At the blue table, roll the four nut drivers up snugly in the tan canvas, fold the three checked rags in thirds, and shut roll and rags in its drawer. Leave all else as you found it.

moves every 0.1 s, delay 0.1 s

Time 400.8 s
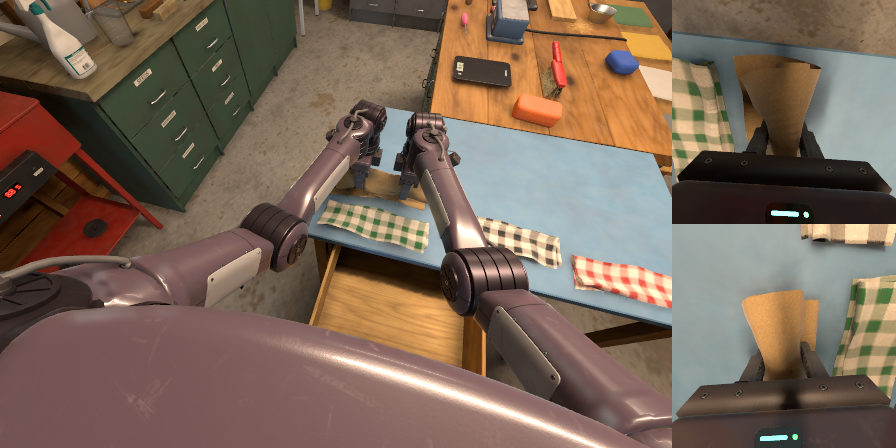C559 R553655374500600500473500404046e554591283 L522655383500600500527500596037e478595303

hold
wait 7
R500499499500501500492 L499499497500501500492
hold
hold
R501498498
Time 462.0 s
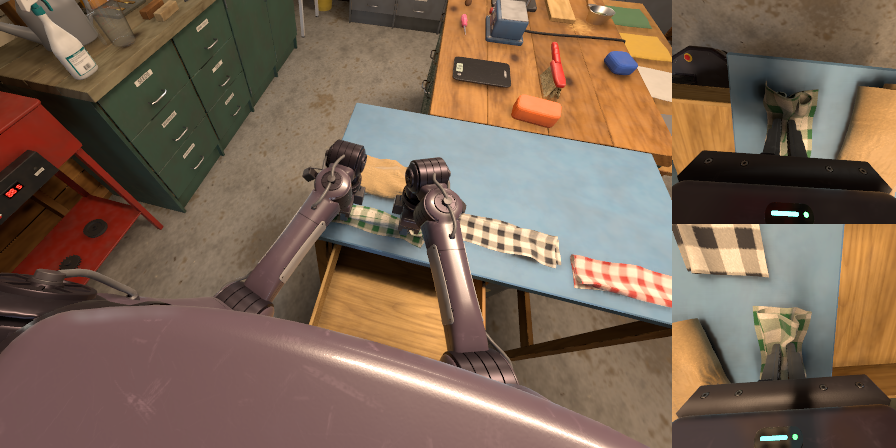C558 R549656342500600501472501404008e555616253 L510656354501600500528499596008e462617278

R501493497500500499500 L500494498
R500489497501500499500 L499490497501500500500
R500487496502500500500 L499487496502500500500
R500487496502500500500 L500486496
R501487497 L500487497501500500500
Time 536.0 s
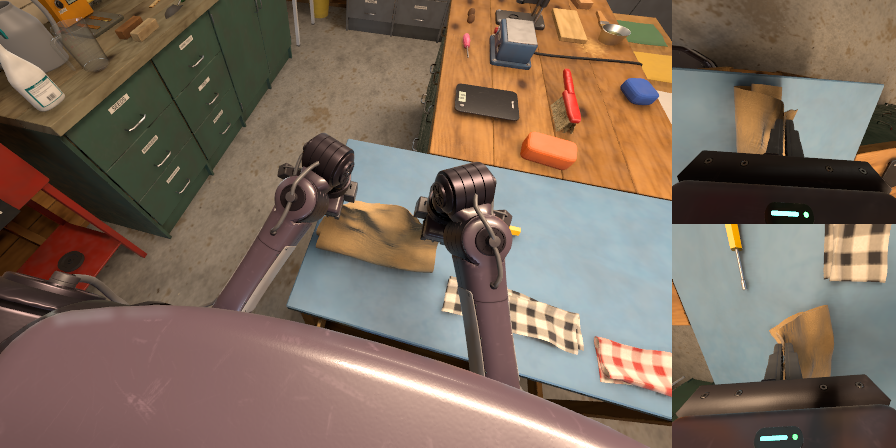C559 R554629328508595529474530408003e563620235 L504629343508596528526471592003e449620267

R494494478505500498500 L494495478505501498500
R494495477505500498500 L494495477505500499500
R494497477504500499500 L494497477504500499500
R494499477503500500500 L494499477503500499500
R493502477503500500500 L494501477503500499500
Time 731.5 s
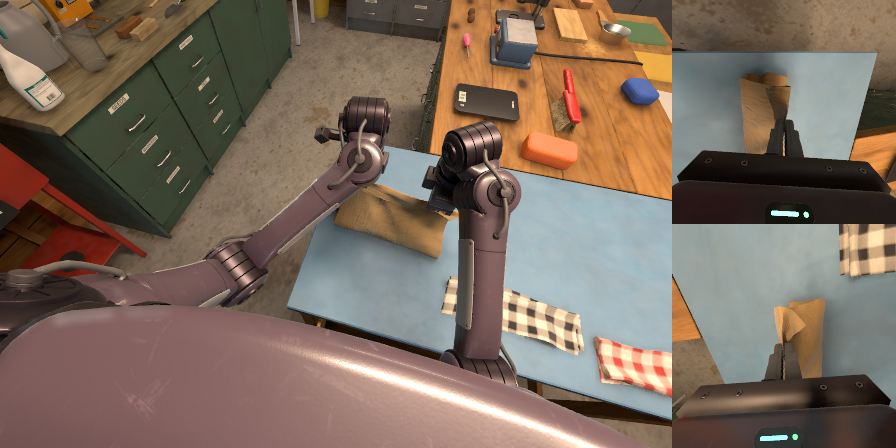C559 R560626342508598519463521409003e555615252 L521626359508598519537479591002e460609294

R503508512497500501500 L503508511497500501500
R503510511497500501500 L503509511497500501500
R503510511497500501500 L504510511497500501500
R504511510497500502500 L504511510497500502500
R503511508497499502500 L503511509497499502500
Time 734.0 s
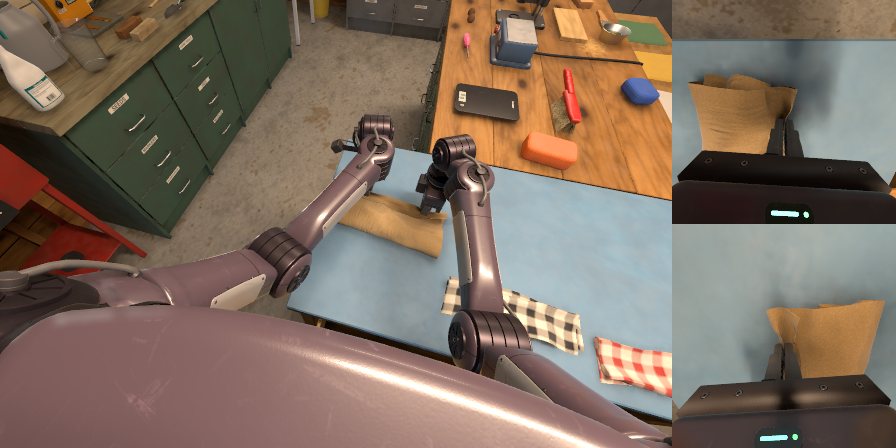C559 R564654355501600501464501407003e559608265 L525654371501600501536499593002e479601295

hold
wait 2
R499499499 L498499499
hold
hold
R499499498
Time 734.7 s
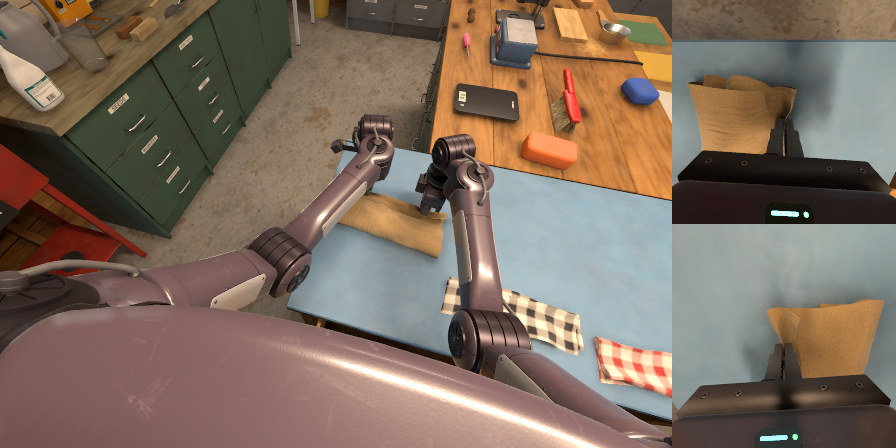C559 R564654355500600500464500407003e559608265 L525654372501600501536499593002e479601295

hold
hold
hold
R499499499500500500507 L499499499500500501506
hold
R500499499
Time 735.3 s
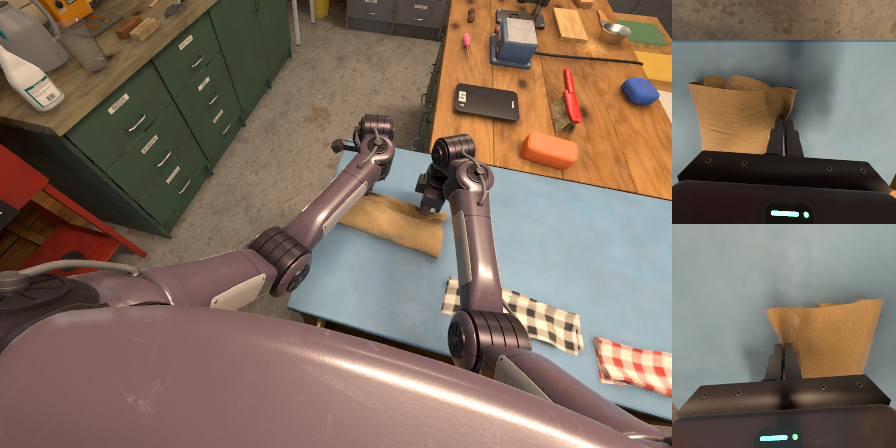C559 R564654355500600500464500407003e559608265 L525654372500600501536499593002e479601295

hold
hold
hold
hold
hold
R499499499500500500497
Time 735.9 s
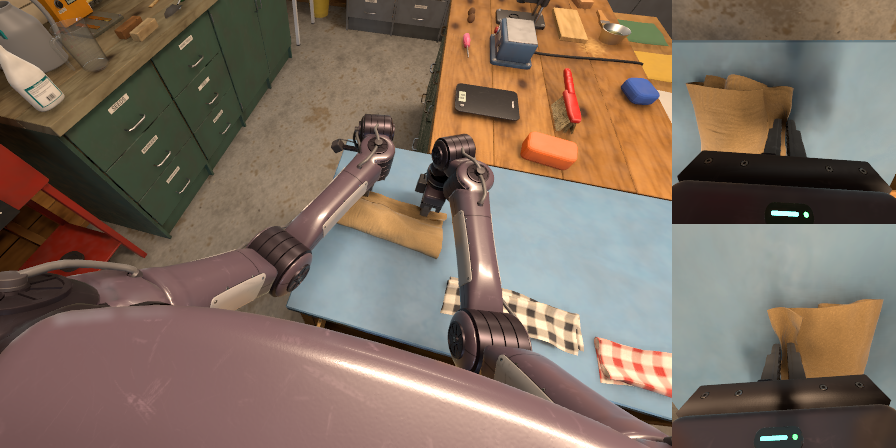C559 R564654355500600500464500407009e559608265 L525654372500600501536499593007e479601295

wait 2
R500499499500500500509
R500499501 L500499501
R501499504 L501499504
R502499506 L502499506
R503500507 L502499506
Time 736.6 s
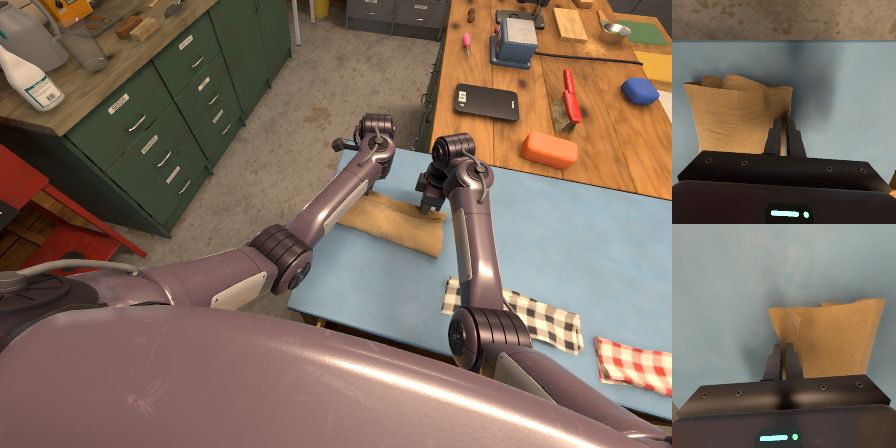C559 R564654356500600500464500407008e560608266 L525654373500600501536499593007e480600296

R503499507 L502499506
R502499506 L502499506
R502499506 L502498507
R502499507 L502499506500499500500
R502500507 L502499506
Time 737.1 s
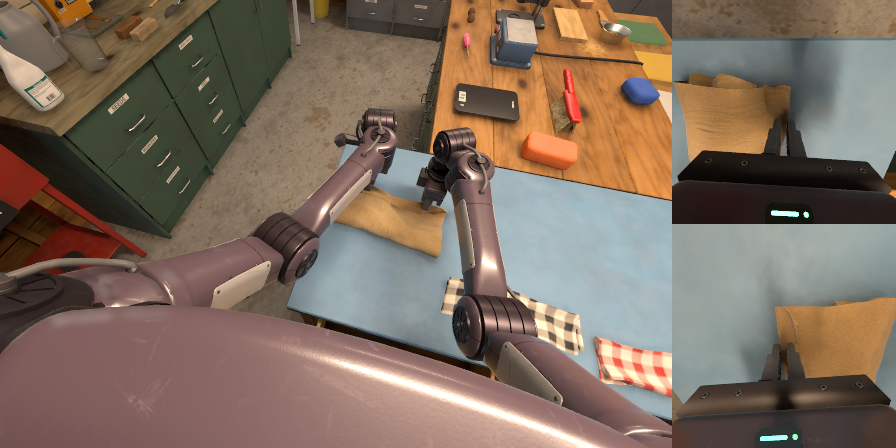C559 R566654360500600500464500407008e561604270 L527654377500600501536500593007e482596299

R502499506 L501500506500500500500
R502499506 L501499507e509481511
R503499507 L502499507e509479512
R503499507 L502499506500500500500
R502499506 L501499505
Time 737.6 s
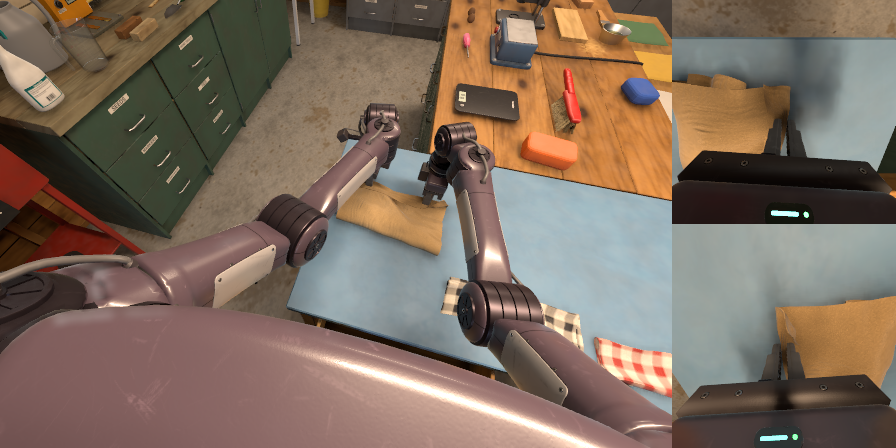C559 R567654365500600500464500407008e562601274 L529654381500600500536500593007e486589303

R502499506 L501499506
R502499506 L501499506
R501499504 L501498503
hold
hold
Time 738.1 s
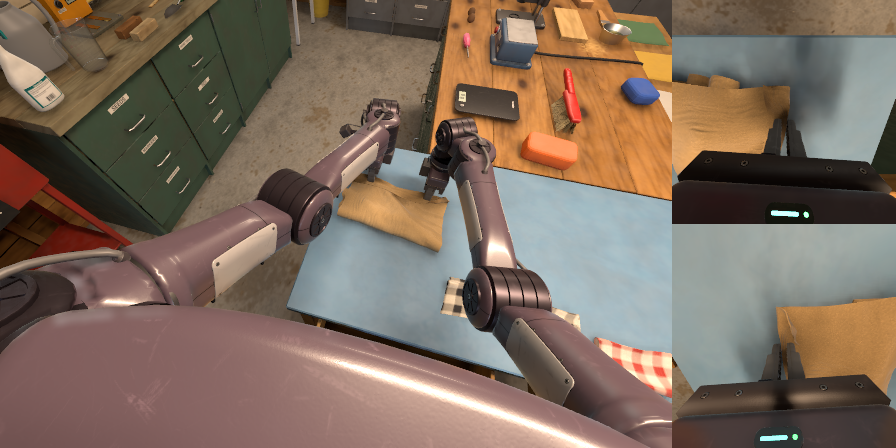C559 R569654368500600500464500407008e564597278 L530655385499600500536501593007e488580308

hold
hold
hold
R500499499
R500499499500500501509 L497498497500500500510
hold
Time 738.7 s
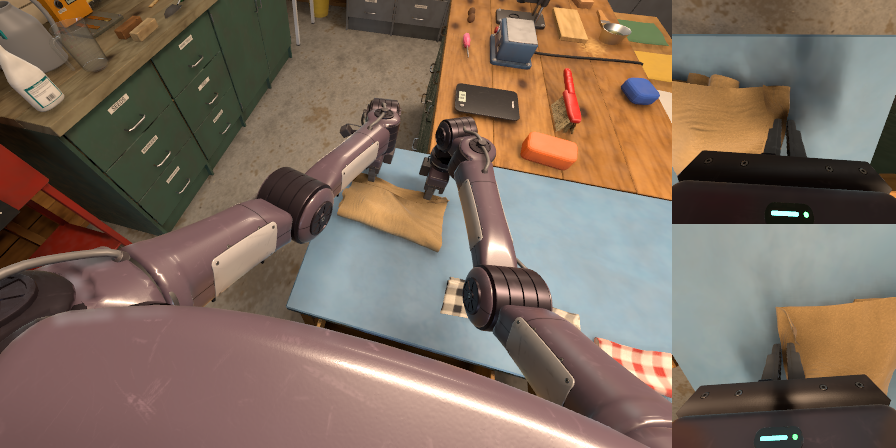C559 R569654369500600500464500407008e564596278 L530655386500600500536500593007e488580308

L498498497
hold
hold
hold
R499498499501500500509 L498498497500500500509
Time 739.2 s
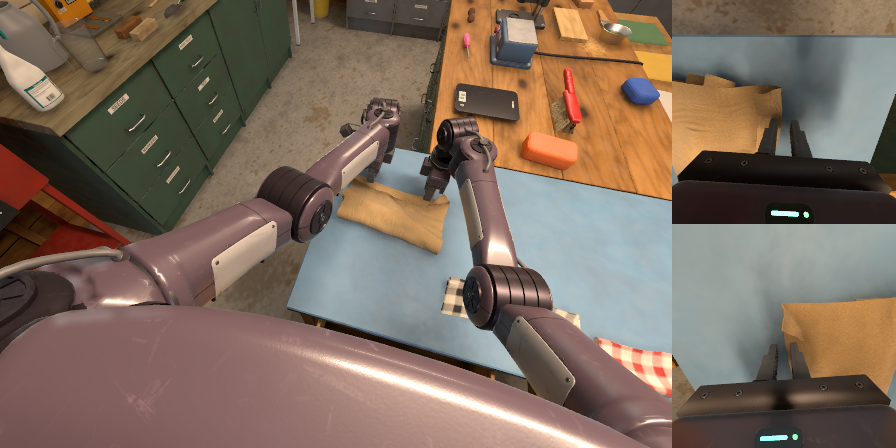C559 R569654369499600500464500407017e564596278 L530654386500600500536500593017e488580308

R500498500 L498497499
R500497501500500500507 L499495500500500500506
R500495502 L499493500
R500491501500500500507 L498490499500500499508
R500486498 L497486497
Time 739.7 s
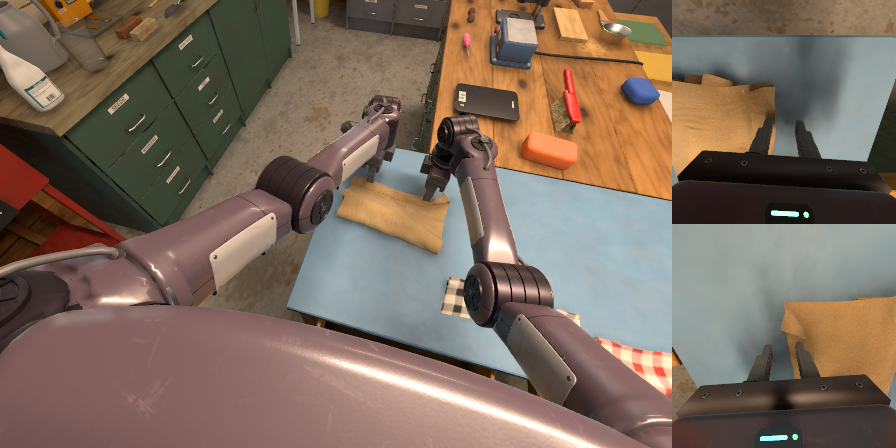C559 R569653370499600500464500407033e564595279 L531653387499600499536501593032e488576310

R499483496500500500518 L496483494501500500517
R498483493 L495481492
R499484489500500500519 L492484490500500500519
R499487480 L486487486
R499490473500501500517 L482489482500501501518
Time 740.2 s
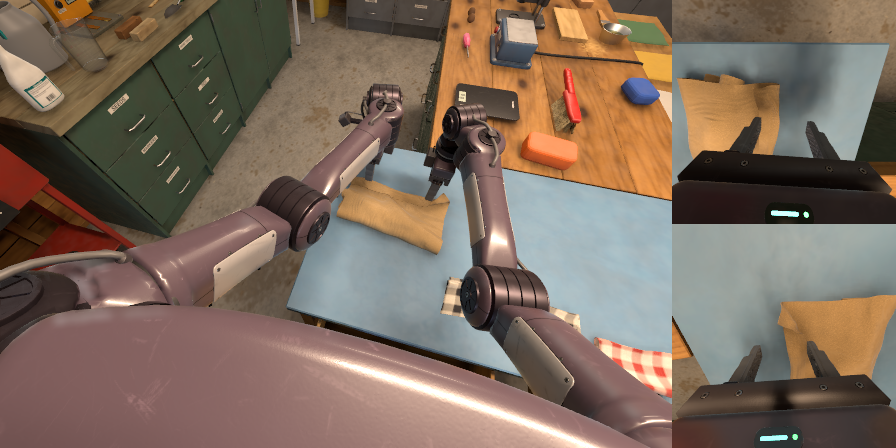C559 R569645368499600500464500407072e562597277 L529645385500600500536500593071e486584306

R499492470 L481492479
R499494469500501500519 L481493479500501500518
R498495469 L481494480499501500500
R498495470499501500507 L482495480499501500507
R499496470 L482496480
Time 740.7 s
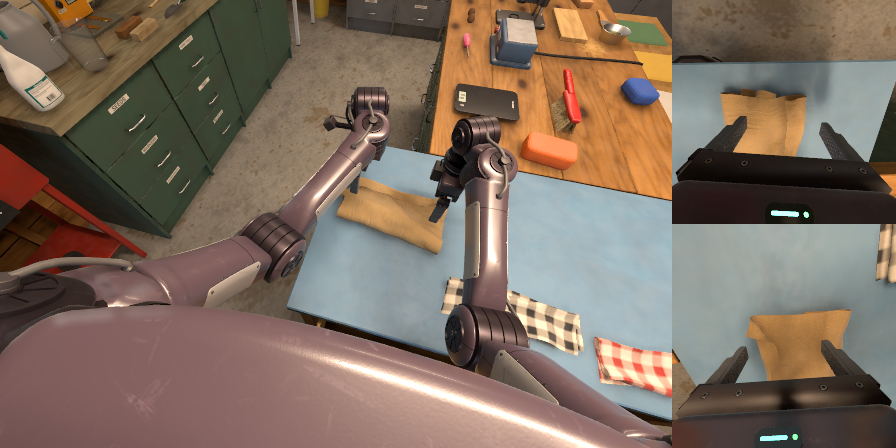C559 R568641352499600501463501407106e558608265 L520641375500600500537500593105e475599300

R499498471500501500500e498512479 L484498480500501500500
R498502475e501511481 L488502481
R497507480 L491506483
R497510485 L494509486
R498509490 L496509490
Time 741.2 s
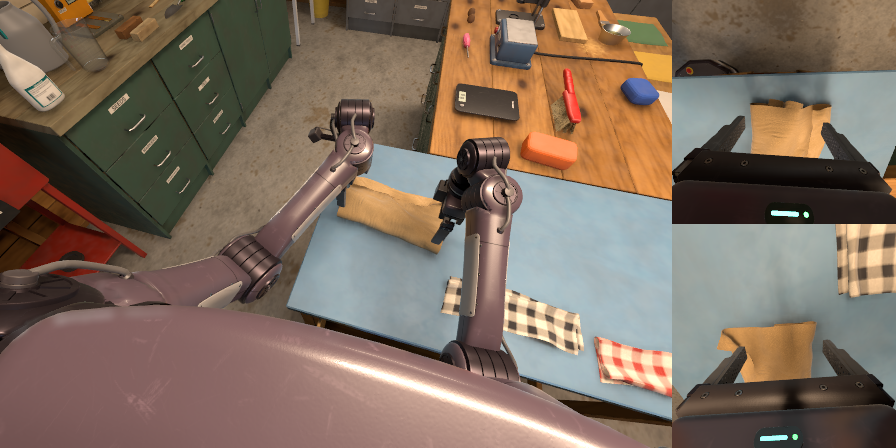C559 R568642338499600501461501408110e555615253 L512641365500600500539500592110e465608294

R499504494 L498505495
R499501498
hold
R500499499
hold
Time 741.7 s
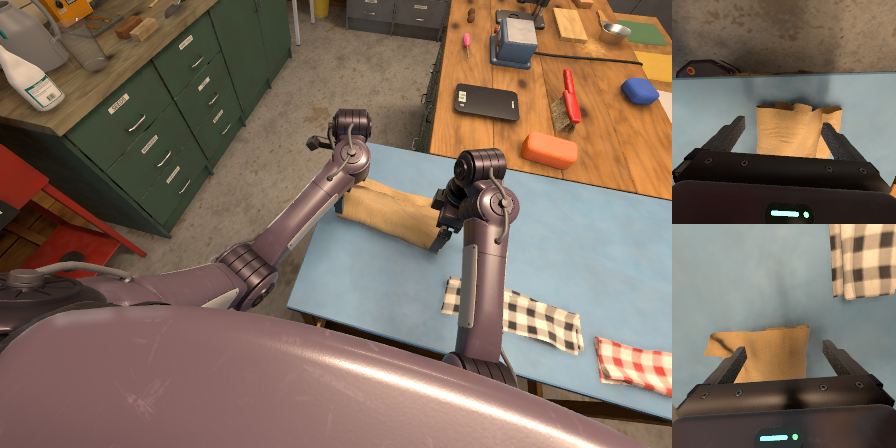C559 R567644336499600501461500408110e555616250 L511644363500600500539500592110e463609292

hold
R498504498499500499500 L501504496500501500500
R496509497 L501509494
R497510497 L501511494
R498509497500501500500 L501510495
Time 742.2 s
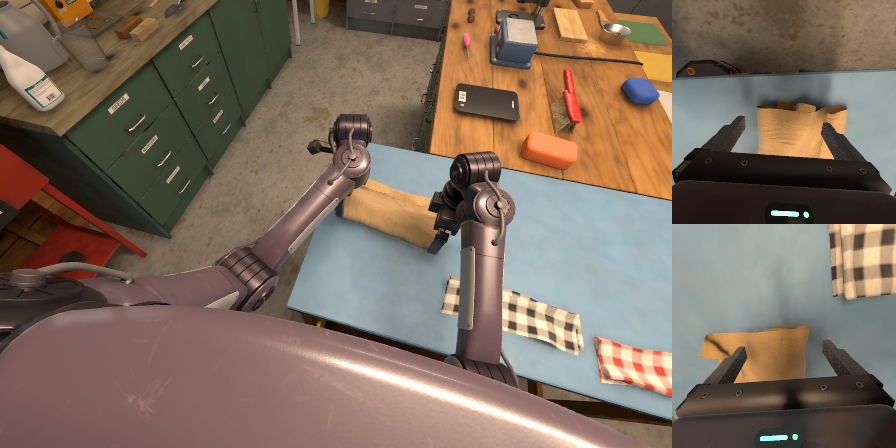C559 R566647335500600499461500408110e555617249 L512647361500600500540500592110e464610291

R499509498 L500510497
R499510499 L500509499
R499510499 L500509499
R500509499 L500509499
R500508499 L499509498
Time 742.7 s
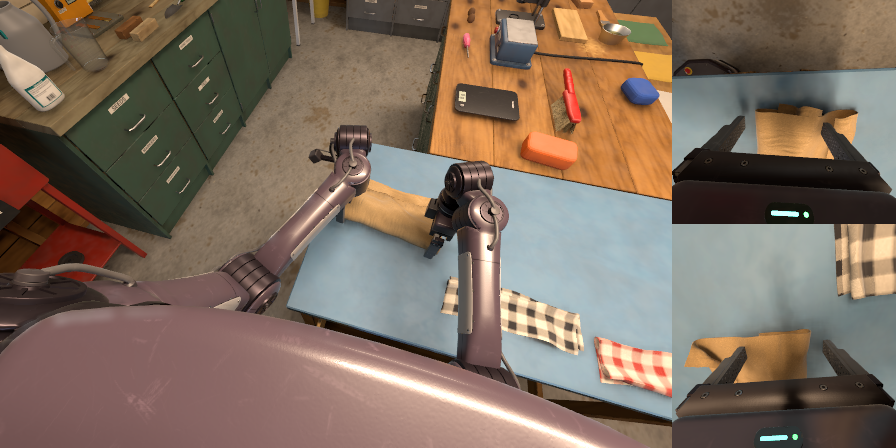C559 R566653335500600499461499408110e556617247 L512652360500600500539500592110e465611288

R500508499 L499508499
R500505499 L499504499
hold
hold
hold
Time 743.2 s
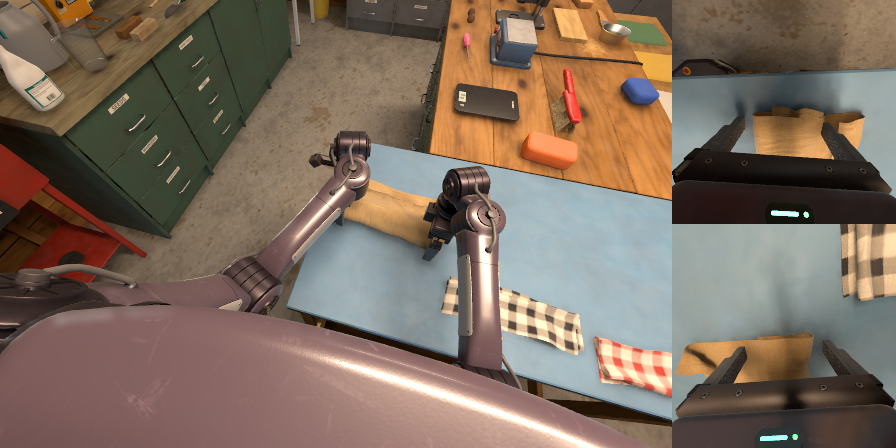C559 R566656335500600499461499408110e556617247 L512655360500600500539500592110e465612287

hold
L500500499
hold
R499500499 L500500499
R499501499500500500492 L499501499500500500492
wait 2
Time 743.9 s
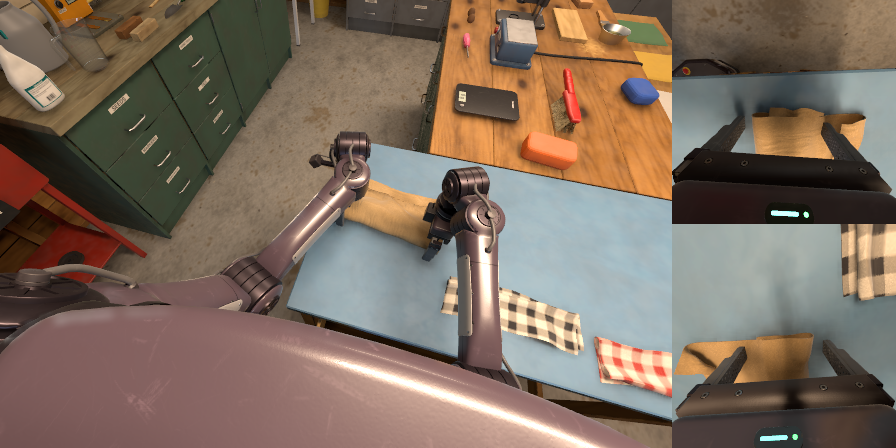C559 R566656335500600499461499408110e556618247 L512656360500600500539500592110e465612287

hold
hold
hold
R500500499500500500492 L500500499500500500492
hold
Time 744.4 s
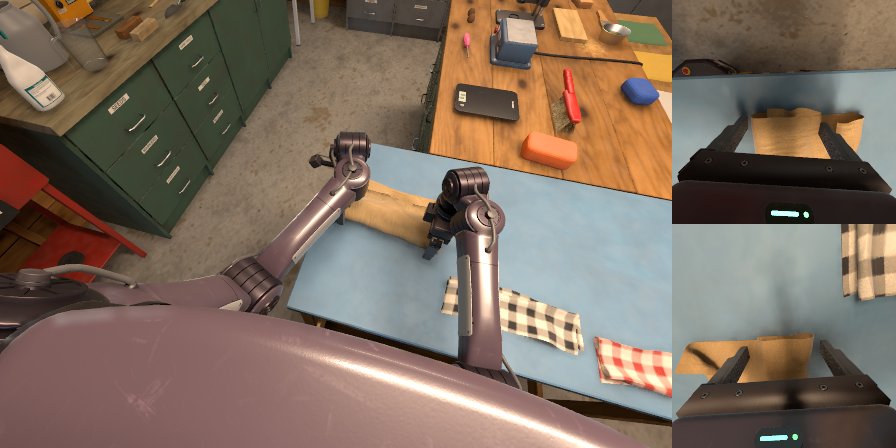C559 R566656335500600499461499408095e556618247 L512656361500600500539500592095e465612287

R500500499500500500493 L500500499500500500492
hold
R500500499500500500492 L499500498500500500492
hold
L499500499
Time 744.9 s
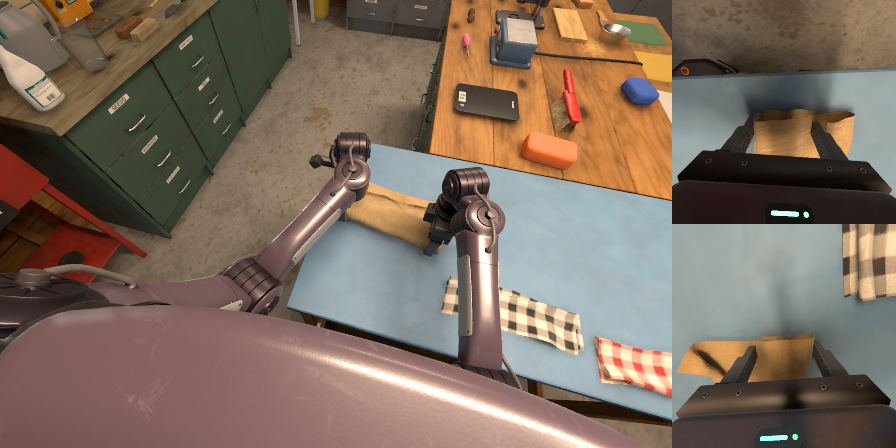C559 R566656335500600499461499408079e556618247 L512656361500600500539499592078e465612287

hold
hold
hold
hold
hold
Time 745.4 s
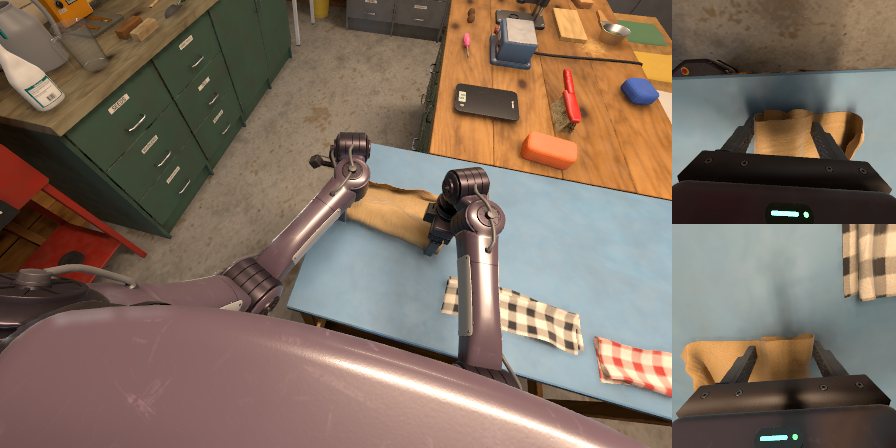C559 R566656335500600499461499408079e556618247 L512656361500600500540499592078e465612287

R499501499
hold
R500500499 L500500499
hold
hold
R499500499500500500500
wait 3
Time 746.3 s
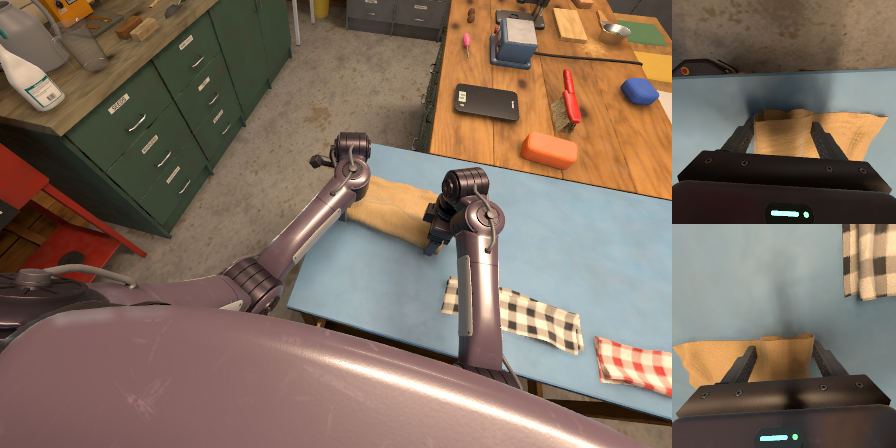C559 R566656335500600500461500408079e557618247 L512656361500600501539499592078e466612287

R500501499
L499501499
R500500499
L500500499
hold
R499501499
hold
R500500499 L499501499
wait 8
R499501499
hold
R500500499
hold
hold
hold
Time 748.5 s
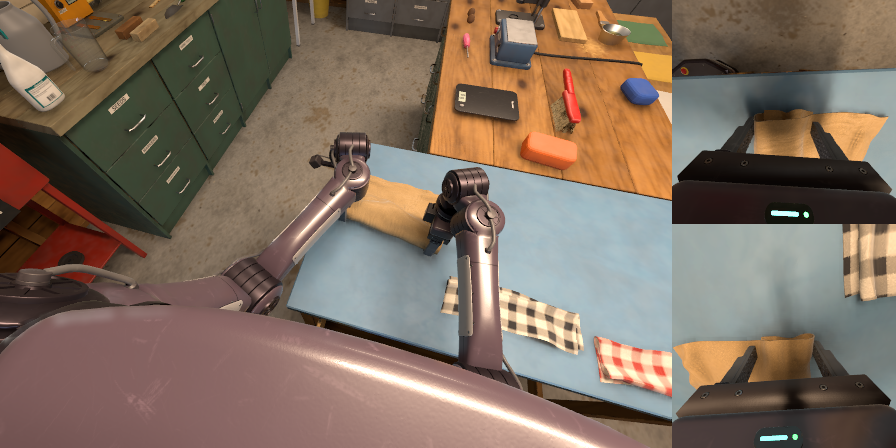C559 R566656335500600500461500408079e557618247 L512656361500600501540499592078e466612287

hold
R499501499
hold
R500500499
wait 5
R499501499
hold
R500500499500500500490 L500500499499500500493
R500500499500500500490
R500501499499500500490 L499501499
L499501499500500500490
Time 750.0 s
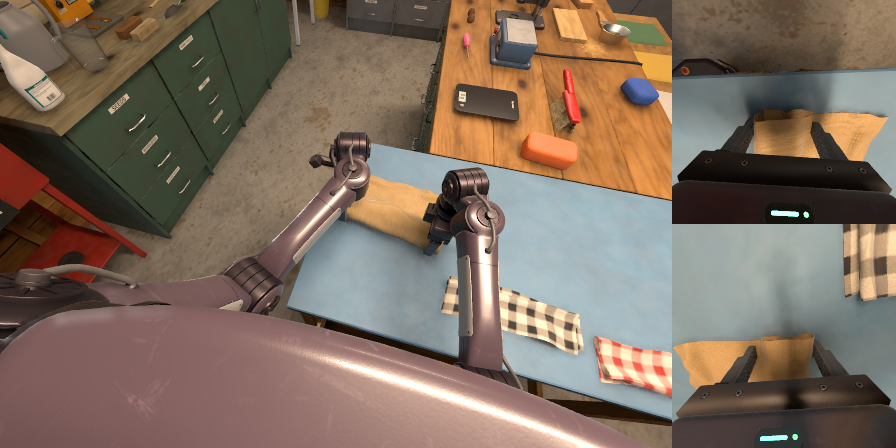C559 R566656335500600500461500408079e557618247 L512656361500600500539500592078e466612287

hold
R499500498
R499500498500500500494 L499500498499500501495
hold
R500501499 L500501499500500500497
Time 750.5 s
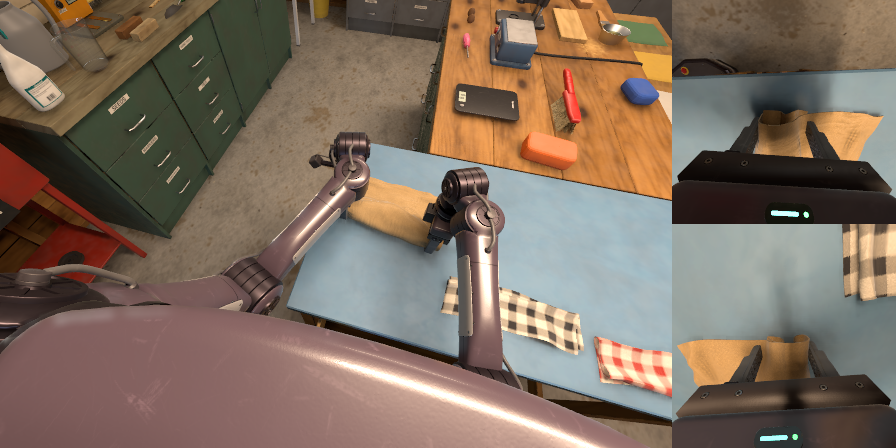C559 R566656335501600500461500408063e557618247 L512656361500600500539500592063e466612287

hold
R499500499 L499500498
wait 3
L500501499500500500503
R500500499
L499500498
